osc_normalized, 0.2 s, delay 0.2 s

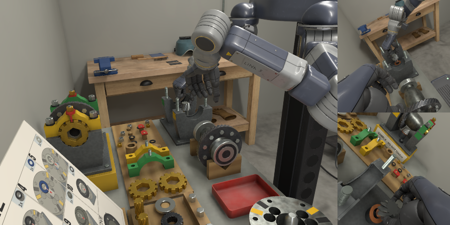R 380 -134 108, 0 0 -100, 98 22 0, 17, tips 16 24 124, 16 68 126, 7 45 63, -10 43 56, -22 42 51. L 410 185 254, -26 -7 -96, -2 100 -7, 29, tips 15 -25 124, 21 -69 125, 4 -69 125, -12 -70 122, -28 -72 110. Base. Camera 720 835 505, -25 -89 -39, -96 29 -5

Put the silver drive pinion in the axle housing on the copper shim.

[0.006, 0.001, -0.055, 0.000, 0.001, -0.007, 0.94, 0.000, 0.000, 0.000, 0.000, 0.000, 0.000, 0.000, 0.000, 0.000, 0.000, 0.000, 0.000, 0.000, 0.000, 0.000, 0.000, 0.000, 0.000, 0.000, 0.000, 0.000, 0.39, 0.000, 0.000, 0.000, 0.000, 0.000, 0.000, 0.000, 0.000, 0.000, 0.000, 0.000, 0.000, 0.000, 0.000, 0.000, 0.000, 0.000, 0.000]
